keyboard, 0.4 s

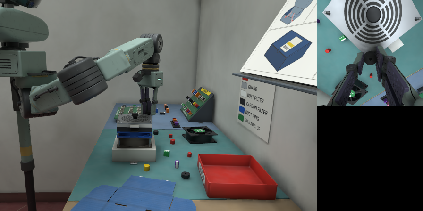R -28 211 913, 0 100 0, -79 0 61, 23. Base. Camera 366, 1 21 98, 100 -3 0

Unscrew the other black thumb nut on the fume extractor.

> s1 e28 z15
